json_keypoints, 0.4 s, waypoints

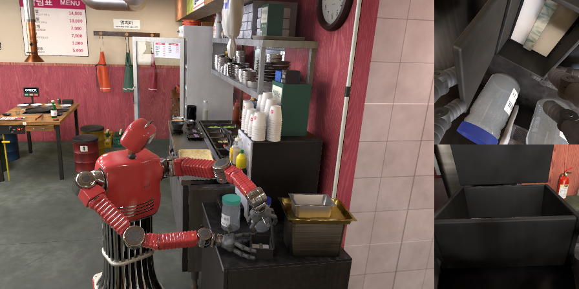R 639 360 29, 65 75 -12, 76 -65 0, 126, tips 18 -74 145, 18 70 147, -18 70 148, -18 -73 146. L 669 390 152, -29 52 -81, -41 -83 -39, 78, tips 18 47 147, 18 -47 147, -18 -50 146, -18 47 147. Camera 1769 -745 983, -76 59 -28, 60 80 3
{"right": {"points": [560.7, 270.4, 43.5, 583.4, 408.3, 28.4, 693.9, 312.7, 29.1], "thumb": [18.3, -73.6, 145.5], "index": [18.4, 70.4, 147.3], "middle": [-18.4, 70.4, 147.5], "ring": [-18.4, -73.3, 146.2]}, "left": {"points": [703.8, 327.7, 248.9, 649.1, 349.3, 133.2, 689.5, 430.6, 171.2], "thumb": [18.4, 47.3, 147.1], "index": [18.4, -47.2, 146.9], "middle": [-18.4, -50.0, 146.0], "ring": [-18.4, 47.1, 146.8]}}

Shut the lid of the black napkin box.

{"right": {"points": [561.0, 270.2, 43.1, 588.8, 403.7, 28.1, 689.3, 316.7, 28.5], "thumb": [18.4, -65.5, 148.2], "index": [18.4, 55.0, 151.8], "middle": [-18.4, 53.8, 151.8], "ring": [-18.4, -53.6, 151.5]}, "left": {"points": [686.4, 339.1, 218.3, 626.5, 341.3, 103.1, 658.8, 431.0, 130.9], "thumb": [18.4, 47.6, 147.0], "index": [18.4, -47.7, 146.9], "middle": [-18.4, -45.9, 147.9], "ring": [-18.4, 47.8, 146.8]}}
